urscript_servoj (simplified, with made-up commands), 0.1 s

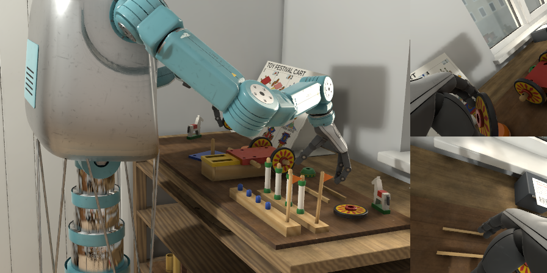R joints 46 37 -47 88 44 -80 67, 527 -228 847, -25 35 -91, 83 -41 -38, 95, tips 15 -8 124, 21 102 125, 4 101 125. L joints 9 30 -6 111 48 -53 -4, 497 225 892, 23 -31 -92, -89 31 -32, 71, tips 15 -3 124, 22 -92 125, 4 -87 125. Torso joints 336. Base. Camera -366 -1599 1307, 38 90 -23, 92 -38 2
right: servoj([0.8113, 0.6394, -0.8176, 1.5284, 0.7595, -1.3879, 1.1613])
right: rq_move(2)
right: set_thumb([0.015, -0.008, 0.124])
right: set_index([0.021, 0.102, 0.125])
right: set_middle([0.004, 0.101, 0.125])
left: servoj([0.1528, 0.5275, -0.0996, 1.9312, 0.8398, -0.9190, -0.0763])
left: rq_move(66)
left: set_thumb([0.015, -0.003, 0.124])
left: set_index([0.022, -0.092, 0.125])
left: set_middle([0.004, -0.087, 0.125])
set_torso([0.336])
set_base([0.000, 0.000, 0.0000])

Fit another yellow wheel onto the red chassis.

right: servoj([0.8561, 0.6474, -0.8780, 1.5224, 0.6682, -1.4698, 1.1438])
right: rq_move(3)
right: set_index([0.021, 0.101, 0.125])
right: set_middle([0.004, 0.102, 0.125])
left: servoj([0.0661, 0.4548, -0.0831, 1.9396, 0.8781, -0.8365, -0.0445])
left: rq_move(106)
left: set_thumb([0.016, -0.022, 0.124])
left: set_index([0.020, -0.077, 0.125])
left: set_middle([0.005, -0.084, 0.124])
